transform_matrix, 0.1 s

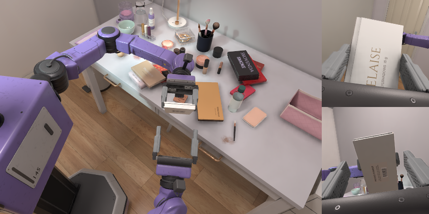R 523 91 337, -3 87 50, 100 4 0, 94. L 520 186 346, 4 -99 14, -100 -4 0, 86. Camera 524 -225 882, -9 59 -80, 99 15 0
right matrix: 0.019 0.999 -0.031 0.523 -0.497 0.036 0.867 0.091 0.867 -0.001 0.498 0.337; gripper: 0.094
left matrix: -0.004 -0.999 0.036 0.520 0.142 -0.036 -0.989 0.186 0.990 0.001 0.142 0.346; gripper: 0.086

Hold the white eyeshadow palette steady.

right matrix: 0.019 0.999 -0.031 0.522 -0.497 0.036 0.867 0.102 0.868 -0.001 0.497 0.344
left matrix: -0.004 -0.999 0.036 0.520 0.142 -0.036 -0.989 0.187 0.990 0.001 0.142 0.346; gripper: 0.079
